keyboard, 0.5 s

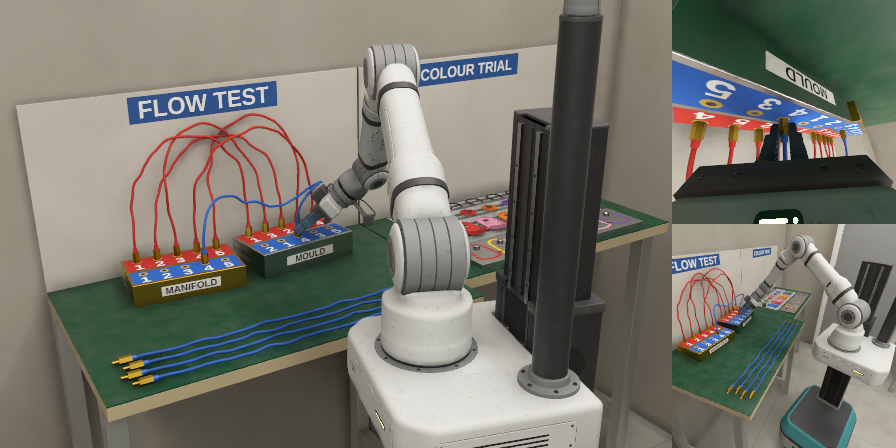R -96 650 1716, -75 65 13, -17 1 -99, 13. Base. Camera 1532, -1 35 94, 100 2 0

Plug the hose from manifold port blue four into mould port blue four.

> r1 z15
